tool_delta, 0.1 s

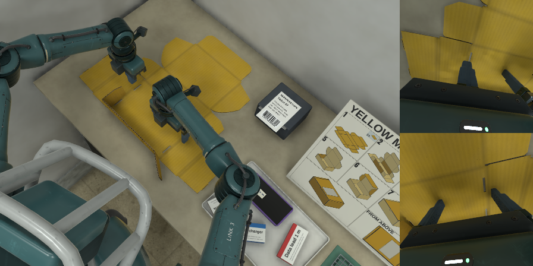R -54 1057 509, 0 100 0, 72 0 -69, 110. L -175 1025 653, 4 100 -3, 71 -4 -70, 0. Base. Camera 1072, 3 91 42, 100 -3 0

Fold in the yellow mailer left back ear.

R497500518500498497501 L533459500505502501500 B500500500
